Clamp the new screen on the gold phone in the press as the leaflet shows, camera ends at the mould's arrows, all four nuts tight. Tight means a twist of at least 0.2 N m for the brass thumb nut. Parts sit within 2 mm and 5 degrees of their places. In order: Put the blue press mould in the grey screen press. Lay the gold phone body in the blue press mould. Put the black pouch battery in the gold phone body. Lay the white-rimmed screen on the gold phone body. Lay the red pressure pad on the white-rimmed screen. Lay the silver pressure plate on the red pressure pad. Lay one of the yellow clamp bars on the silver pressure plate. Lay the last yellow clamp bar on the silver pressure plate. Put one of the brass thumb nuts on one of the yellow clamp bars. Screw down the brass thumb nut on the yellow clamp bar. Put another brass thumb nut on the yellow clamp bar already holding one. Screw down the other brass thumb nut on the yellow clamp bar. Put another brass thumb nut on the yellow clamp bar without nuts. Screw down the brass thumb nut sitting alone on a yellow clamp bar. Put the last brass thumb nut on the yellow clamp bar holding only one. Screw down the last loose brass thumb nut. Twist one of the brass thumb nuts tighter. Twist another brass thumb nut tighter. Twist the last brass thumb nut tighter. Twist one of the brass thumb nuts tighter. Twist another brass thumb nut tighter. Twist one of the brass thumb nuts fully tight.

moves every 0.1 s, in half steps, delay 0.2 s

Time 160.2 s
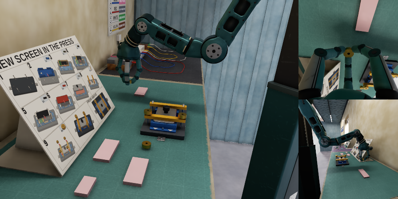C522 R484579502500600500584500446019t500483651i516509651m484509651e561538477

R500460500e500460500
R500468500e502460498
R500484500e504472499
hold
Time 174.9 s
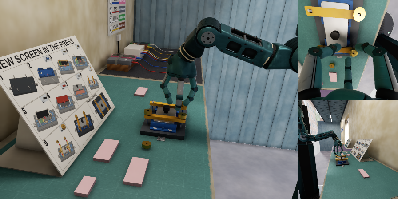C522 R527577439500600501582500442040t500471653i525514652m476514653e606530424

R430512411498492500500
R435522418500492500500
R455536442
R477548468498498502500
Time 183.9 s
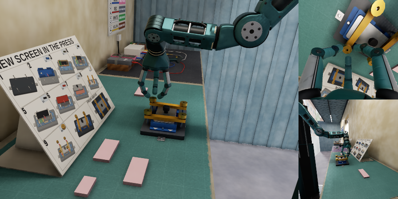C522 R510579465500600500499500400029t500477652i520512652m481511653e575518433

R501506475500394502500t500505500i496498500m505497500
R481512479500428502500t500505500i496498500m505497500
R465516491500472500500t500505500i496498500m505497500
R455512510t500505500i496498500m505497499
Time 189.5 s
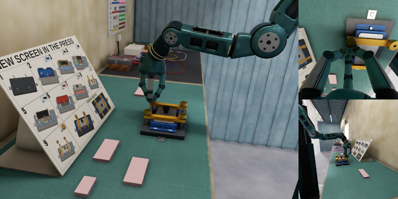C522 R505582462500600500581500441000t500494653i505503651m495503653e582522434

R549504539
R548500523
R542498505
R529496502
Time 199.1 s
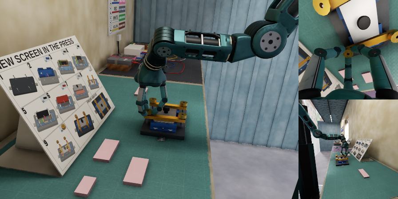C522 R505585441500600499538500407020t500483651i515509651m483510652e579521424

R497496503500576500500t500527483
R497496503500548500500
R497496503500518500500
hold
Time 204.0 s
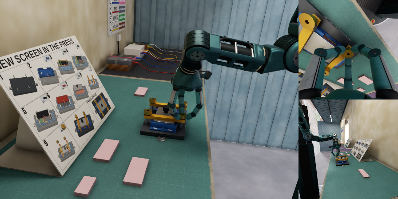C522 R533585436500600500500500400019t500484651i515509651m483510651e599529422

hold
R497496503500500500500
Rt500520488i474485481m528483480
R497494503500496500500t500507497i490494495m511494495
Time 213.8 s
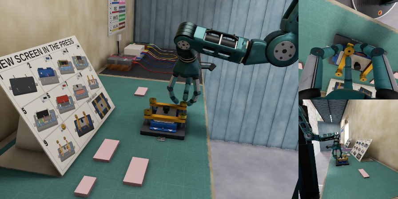C522 R537582462500600500469500405036t500474652i523513652m477514652e595528429

R480482502500470500500
R464486506500454500500
R451492508498438500500
R439496511498424500500
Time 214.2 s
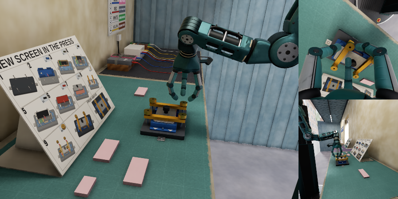C522 R535578462500600500490500400040t500472652i525514652m476514652e596528429

R433498512500416502500
R433500512500414502500
R435506512500416502500
R445518510500430502500
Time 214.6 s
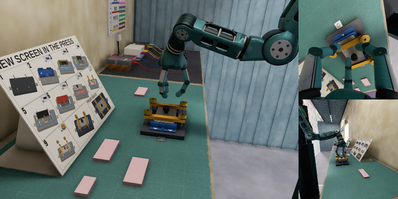C522 R522577464501600500544499410040t500472652i525514652m476514652e592527431

R461528508498448502500
R480532504498472502500
R494528501
R502516498
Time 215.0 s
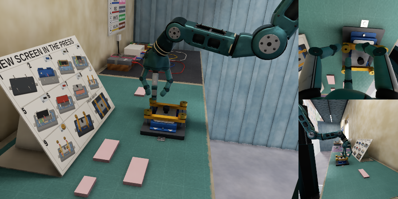C522 R510580467501600500584499445040t500472652i525514652m476514652e586524435

hold
hold
hold
R500502500500502500500t500503500i498499500m502499500
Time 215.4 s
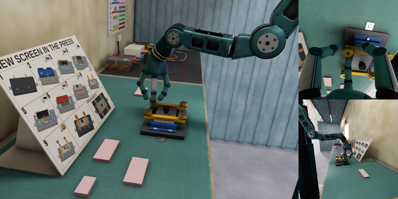C522 R509584467500600500585500448040t500472652i525514652m476514652e586524435

R498504500500504500500t500508500i493496500m507496500
R500502500500504500500t500512500i490494500m510494500
R500498500500504500500t500512500i490494500m510494500
R500498500500506500500t500505500i493496500m501499500
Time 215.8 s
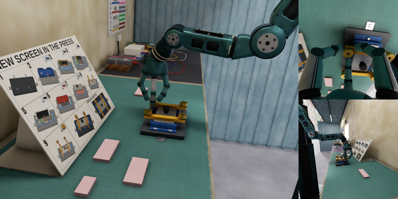C522 R509585467500600500584500446030t500477652i521512652m480512653e586524435

R500498502500510500500t500510494i488493493m515491491
R500500502500520500500t500518488i478487484m526485482
R500500500500534500500t500522486i474485480m530483478
R500498500500556500500t500522487i474485480m531482477
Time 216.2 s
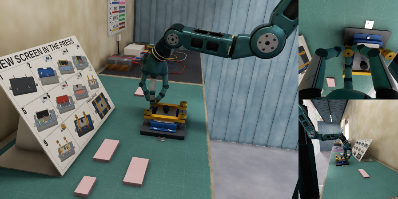C522 R509584467500600500582500443022t500482653i516509653m481511653e586524435

R500496500500574500500t500523486i470483477m534481474
R500496500502580500500t500526484i468482474m536479471
R500496500502582500500t500528482i466481472m537479469
R500496500500584500500i466481472
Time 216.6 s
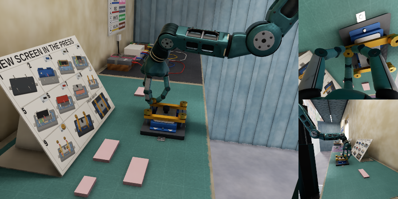C522 R509585466500600499547499412019t500483651i515509651m483510652e582522434

R498496500500584500500t500527482i466481472
R498496500500584500500
R498496500500578500500
R498496502500550500500
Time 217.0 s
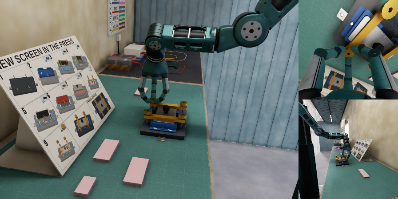C522 R509585466500600500488500401019t500484651i515509651m483510652e572516434

R498496502500520500500
hold
hold
R498494500500500500500t500514493i480489488m521488488
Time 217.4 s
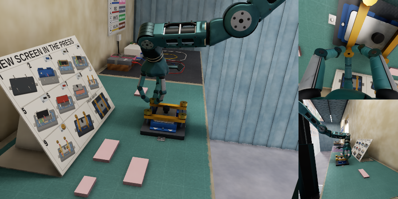C522 R509585467500600500460500408019t500484651i516509651m483510652e565510436

R498494500500498500500t500499500i499500500m501500500
R498494500500496502500t500499500i501500500m499500500
R500496500500496502500t500499500m499501500
R500498500500494500500t500498500i500500499m499501500
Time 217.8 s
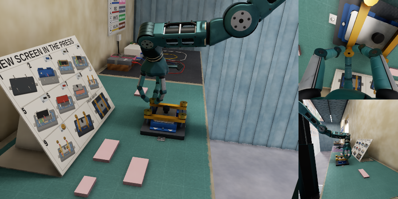C522 R509584467500600500462500407023t500482651i518510652m482510653e565510436

R500498500500492498500t500498500i500500499m498501500
R500492500500486500500t500493500i505503499m495503499
R502486498500478500500t500492501i505503500m495503500
R502482498500474500500i505503500
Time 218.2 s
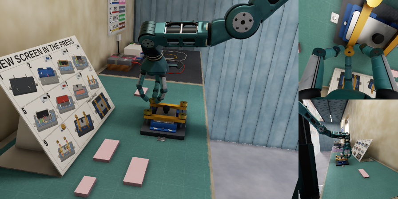C522 R509583467500600500468500405027t500480651i520512652m480511652e566511436

R502482498500472500500t500497501i502501501
R500482492500472500500
R498484482500466500500t500499500
R493486467500448500500t500499500
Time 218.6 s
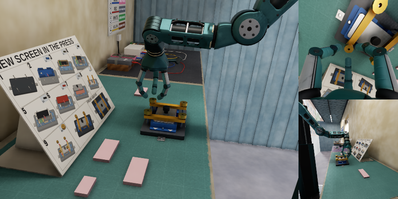C522 R509579466500600500487500401039t500473652i525514652m476514652e570515434

R492492453500430500500
R492496444500416500500
R491498440498408500500
R491500440498406500500
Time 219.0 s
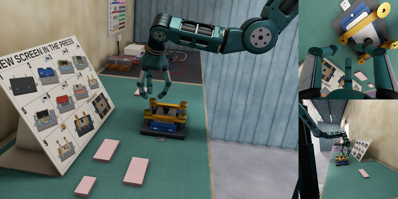C522 R508577458500600500531500405040t500472652i525514653m476514652e577520431

R492506442500408500500
R492518451500420500500
R492528461498438500500
R497532476498464500500
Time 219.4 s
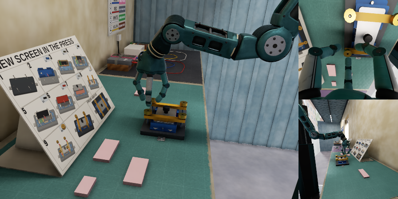C522 R506577445500600501585500447040t500472652i525514653m476514652e585524427

R500530492
R500518500
R500506502
hold
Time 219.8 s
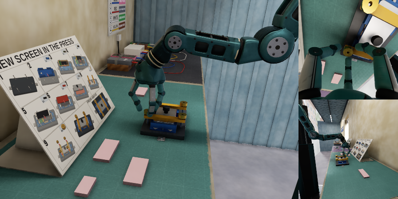C522 R505583441500600500595500467040t500472652i525514653m476514652e587525427

hold
R500500500t500502500i497498500m502499500
R500502500500504500500t500508500i492495500m507496500
Rt500511500i489494500m510494500
R500498500500504500500t500512500i489493499m511494500
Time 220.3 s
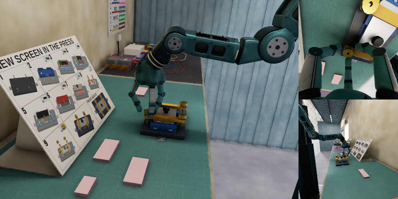C522 R505584441500600500594500467039t500472652i524514653m476514652e587525427

R500498500500508500500t500503499i496498498m504498498
R500498500500512500500t500509494i486492491m515491490
R500500500500520500500t500518489i477486483m525485482
R500498502500534500500t500521488i474485482m527484481
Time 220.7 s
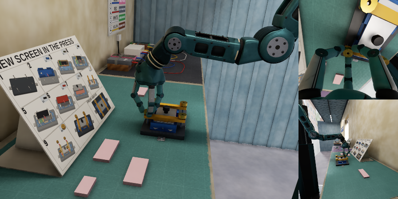C522 R505584441500600500593500463023t500481653i516509654m482511654e587525427

R500496500500558500500t500523487i472484479m530482478
R498496500502578500500t500525484i470483476m533480474
R498496500502586500500t500528482i467481472m537479469
R498496500500588502500i468481473
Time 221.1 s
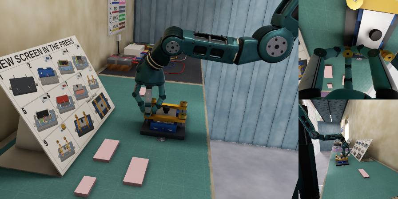C522 R505585441500600499579499439020t500482651i514508651m482510652e585524426

R496496501500590502500t500527483m536478470
R496496501502592500500
R496496501502590498500
R495496503500590498500
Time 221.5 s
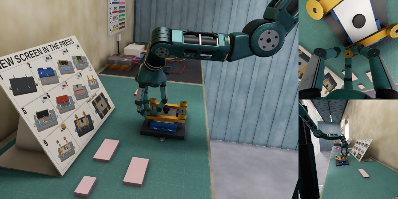C522 R505585441499600499534499406019t500482651i514508651m482510652e576519424

R495496503500590500500
R497496503500584500500m537478469
R498494502500554498500t500526484i465481472m535479471
hold
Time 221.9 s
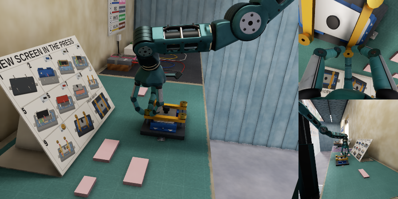C522 R505585441499600500460500408019t500483650i515509651m484510651e562509424

R498496502500506500500
hold
hold
R498494502500500500500t500520489i472484480m528483480
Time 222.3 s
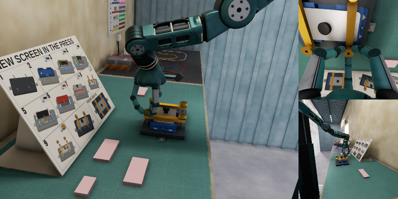C522 R505585441500600500441500419019t500483650i515509651m484509651e556503425

R498494502500498500500t500507497i489494495m511494495
R498494502498496500500t500499500i500500501m500500501
R498494502498494500500t500499500i501500500m499501500
R500496502500494500500t500499499i500500499m499501499
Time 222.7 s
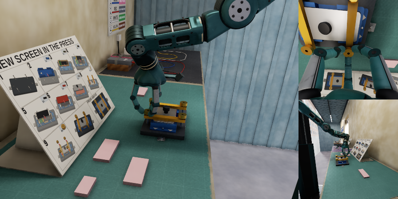C522 R505585441500600500442501419020t500483651i516509652m483510652e556504425

R500496500500492500500t500498499i500500498m498501499
R500492500500486500500t500494501i504502499m495503500
R500486500500478500500t500494501i505503499m494503500
R502482500500474500500t500494502i505503500
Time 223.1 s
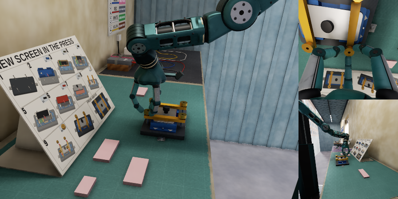C522 R505584441500600500445500416025t500481650i519511653m482511652e558505425

R504480499500474500500i503502500m498501500
R510482498500472500500m499501501
R516484497500468500500t500499500
R528488496500454500500t500499500
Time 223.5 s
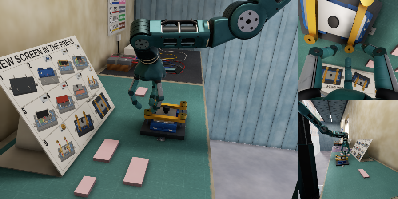C522 R505580441500600500462500407038t500473652i524514652m476514652e563510424

R540494494500438500500
R549498492500422500500
R553498491500412500500
R555498490500410500500
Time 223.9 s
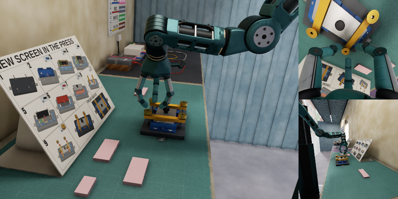C522 R510577440500600500496500400040t500472652i525514652m475514653e576520423

R556498492500410500500
R554502493500410500500
R549508492500414500500
R543518493500428500500
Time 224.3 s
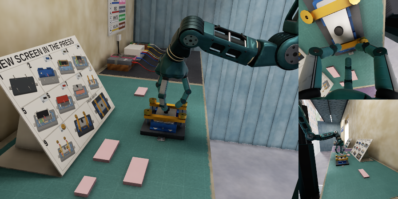C522 R522577438500600500560500420040t500472652i525514652m475514653e598529423

R534528495500446500500
R518532498500470500500
R506528501
R500518500
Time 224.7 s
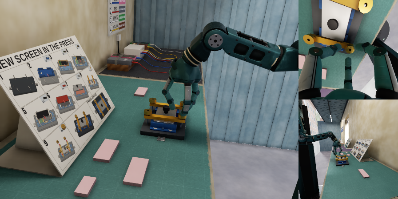C522 R532580436500600500593500463040t500472652i525514652m475514653e613531424

hold
hold
hold
Rt500502500i499499500m503498500
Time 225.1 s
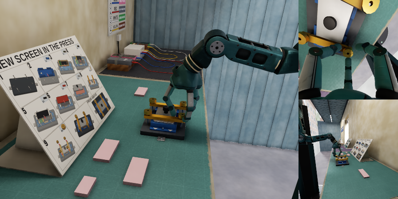C522 R532584436500600500594500467040t500472652i525514652m475514653e615531424

R500502500500504500500t500508500i494496500m508496500
Rt500512500i491495501m511494500
R500500500498504500500t500512500i490494500m511494499
R500498500500506500500t500505500i490494500m500500499
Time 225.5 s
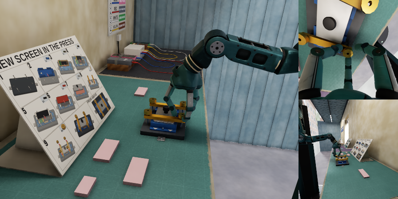C522 R532584436500600500594500465031t500477652i522513652m480512653e615531424

R500498502500512500500t500511494i488493493m517490491
R500500502500522500500t500521487i477487483m529483480
R500500500500534500500t500523486i475486481m532482478
R500498500500554500500t500521487
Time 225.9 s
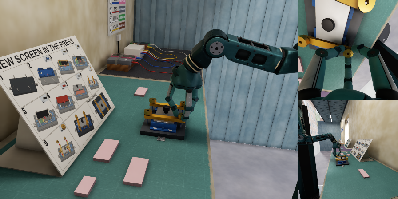C522 R532584436500600500591500459021t500482653i515509653m482511653e614531424

R502498500500572500500t500522487i474485481m532481477
R500498500500580500500i475486482m530482478
R500498500500582500500t500521488i476487483m529483479
R500496500500582500500t500522487i474486482m531482478
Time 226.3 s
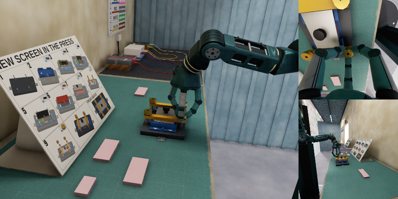C522 R532585436500600500564500423020t500483652i515509652m483510653e611531423

R498498500500582498500t500525485i471484478m534480474
R498498500500582498500t500528482i468482474m537478470
R498496502502576500500t500529481i466481472m538478468
R498496502502548500500i466481472
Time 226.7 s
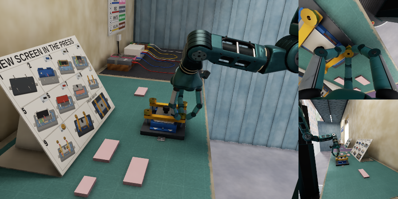C522 R533585436500600499508499400019t500483651i516509651m483510652e601529422

Ri466481472
hold
hold
R498496502498498500500t500515492i481489488m521487487
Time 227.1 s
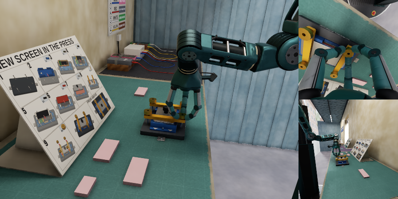C522 R533585436500600501479501402019t500484651i516509651m483510652e595528422

R498494502498494500500t500499500i499500500m501500500
R498494502500494500500i501500500m499500500
R498496500500494500500t500499500m499501500
R500498500500492500500t500498500i500500499m499500499
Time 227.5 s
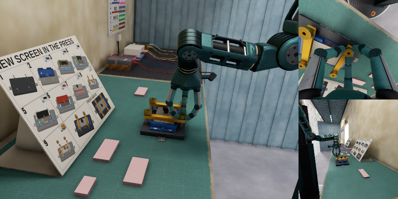C522 R532584436500600500481500402021t500483651i517510652m483510653e595528422

R500496500500490500500t500497500i500500499m498501500
R500490500500486500500t500492500i505503499m494504499
R500486500500478500500i506504500
R500482500500474500500t500494501m496502500
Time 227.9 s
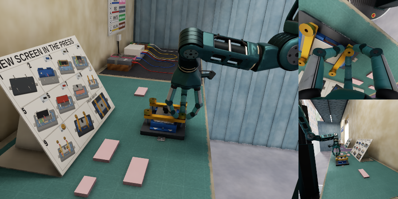C522 R532583436500600500488500401027t500479652i520511652m480511653e596528422

R502482502500474500500i502501501
R504482511500472500500
R505484523500470500500
R507490543500456500500
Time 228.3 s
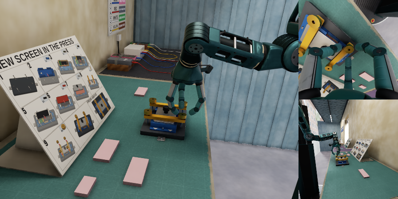C522 R533579437500600500507500400040t500472652i525514653m475514652e599529422

R511498561498438500500
R514502575498426500500
R515506579500420502500
R513514571502428502500
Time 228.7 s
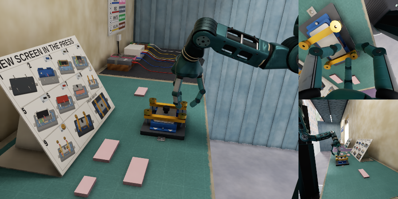C522 R534578447501600499545499411040t500472653i525514653m475514652e605530424

R510522555502444502500
R505526532500468502500
R502526512500488502500
R502516502
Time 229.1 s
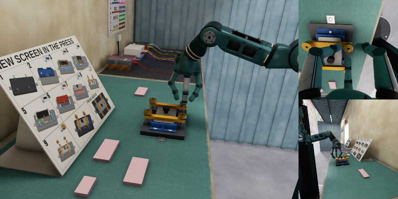C522 R537581461500600500581500442040t500472653i524514653m475514652e611531426

hold
hold
hold
R500502500500502500500t500503500i497498500m502499500
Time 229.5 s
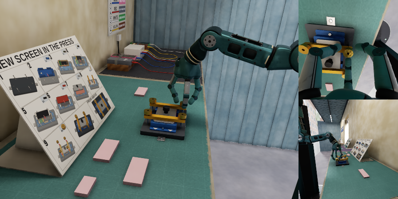C522 R537584462500600500583500444040t500472653i524514653m475514652e612531426

R500504500500504500500t500509500i492495500m507496500
R500502500500504498500t500512500i489494500m510494500
R500498500500504500500t500512500i489493500m511494500
R498498500500506500500t500501500i494497500m500500499
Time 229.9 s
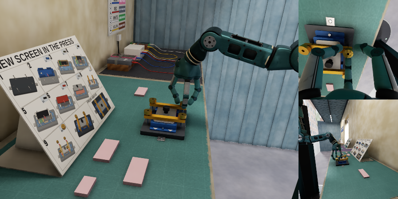C522 R537585462500600500582500442029t500478653i520511653m479512653e612531426

R500500500500510500500t500507496i491495495m510494495
R500500500500522500500t500519489i476486483m525485484
R498498498500534500500t500525486i471483478m532482479
R498498498500554500500t500525486i471483477m533481477
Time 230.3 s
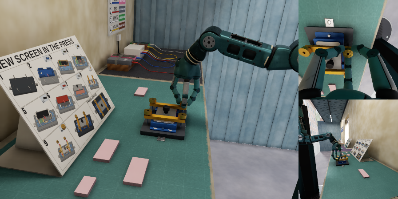C522 R537584462500600500577500437022t500482653i515509653m481511653e612531426

R500498498500572500500t500526484i467481473m536479473
R500498498500582500500t500529481i464480469m538478469
R498498500502584500500t500531480i463479467m539478468
R498498500502584500500
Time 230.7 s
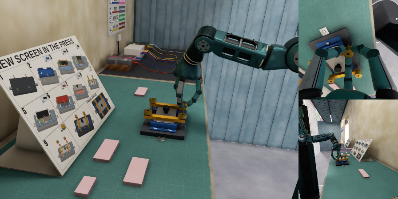C522 R537585462500600499543499410019t500483652i514508653m482510653e608531427

R496498501500584500500t500530480
R494498501500586500500i464480469
R493496504500580500500
R491496506500550500500i466481471
